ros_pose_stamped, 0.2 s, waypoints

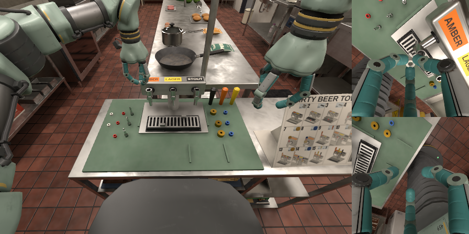R 377 -230 1147, 0 0 -100, -100 -3 0, 45, tips 0 -31 147, 26 15 146, -26 15 146. L 589 142 1060, 0 0 -100, 99 -12 0, 11, tips 0 13 146, 11 -6 146, -13 -8 146. Base. Head 0 48. Camera 105 -1 1383, 67 0 -75, 0 -100 0
right_pose: {position: {x: 0.3769, y: -0.2298, z: 1.1469}, orientation: {x: 0.717, y: -0.697, z: 0.001, w: 0.001}}
right_gripper: {position: 0.0446}
right_thumb: {thumb_x: 0.0000, thumb_y: -0.0308, thumb_z: 0.1468}
right_index: {index_x: 0.0260, index_y: 0.0151, index_z: 0.1463}
right_middle: {middle_x: -0.0260, middle_y: 0.0151, middle_z: 0.1464}
left_pose: {position: {x: 0.5890, y: 0.1422, z: 1.0601}, orientation: {x: -0.748, y: -0.664, z: 0.000, w: 0.002}}
left_gripper: {position: 0.0112}
left_thumb: {thumb_x: 0.0000, thumb_y: 0.0130, thumb_z: 0.1459}
left_index: {index_x: 0.0110, index_y: -0.0061, index_z: 0.1455}
left_middle: {middle_x: -0.0130, middle_y: -0.0081, middle_z: 0.1459}
base: {forward: 0.0000, left: 0.0000, turn_left: 0.000}
head: {pan: 0.001, tilt: 0.836}

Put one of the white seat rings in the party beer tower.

right_pose: {position: {x: 0.3772, y: -0.2305, z: 1.1465}, orientation: {x: 0.717, y: -0.697, z: 0.001, w: 0.001}}
right_gripper: {position: 0.0452}
right_index: {index_x: 0.0265, index_y: 0.0157, index_z: 0.1464}
right_middle: {middle_x: -0.0269, middle_y: 0.0153, middle_z: 0.1464}
left_pose: {position: {x: 0.6038, y: 0.1128, z: 1.0449}, orientation: {x: -0.703, y: -0.711, z: -0.003, w: 0.000}}
left_gripper: {position: 0.0000}
left_thumb: {thumb_x: 0.0000, thumb_y: 0.0076, thumb_z: 0.1435}
left_index: {index_x: 0.0038, index_y: -0.0023, index_z: 0.1417}
left_middle: {middle_x: -0.0057, middle_y: -0.0032, middle_z: 0.1424}
base: {forward: 0.0000, left: -0.0001, turn_left: 0.000}
